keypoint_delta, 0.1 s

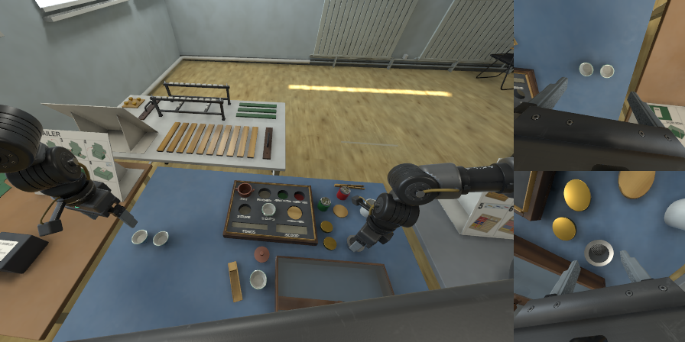R 351 626 229, 1 100 0, 76 -1 65, 74. L -396 470 230, 0 100 0, -98 0 20, 110. Base. Camera 693, 0 76 65, 100 0 0

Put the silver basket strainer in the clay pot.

R499502500 L500500500 B500500500
